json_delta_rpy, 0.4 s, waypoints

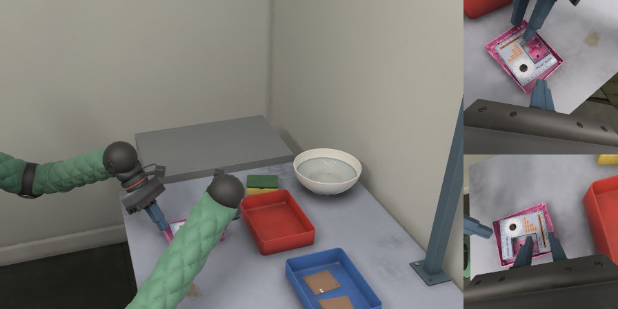R 862 7 44, -6 54 -84, 100 3 -5, 31. L 744 47 42, 39 -41 -83, -72 -69 0, 0. Camera 613 -1046 899, 24 82 -51, 96 -29 -1

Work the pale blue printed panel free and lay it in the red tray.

{"right": {"position": {"x": -0.8, "y": 10.7, "z": -14.1}, "rotation": {"roll": 0.0, "pitch": -0.1, "yaw": 0.0}}, "left": {"position": {"x": -0.1, "y": 0.2, "z": -8.4}, "rotation": {"roll": 0.0, "pitch": 0.1, "yaw": 0.0}}}
